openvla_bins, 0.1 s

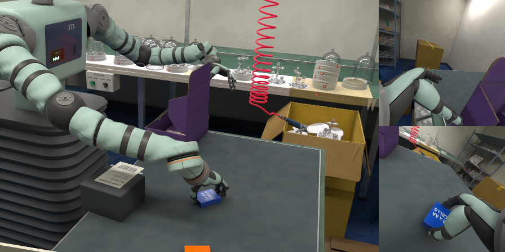R 40 187 1032, -15 79 59, 89 -16 44, 58, tips 13 11 105, 17 82 106, 4 82 105. L 106 -150 1440, -29 77 -57, -95 -16 26, 81, tips 13 10 103, 18 -88 105, 3 -89 106. Base. Camera 1416, 4 -92 -39

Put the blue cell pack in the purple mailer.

128 128 128 128 128 128 136 128 128 128 128 128 128 128 128 128 128 128 128 128 128 128 255 128 128 128 128 128 128 128 128 128 128 128 128
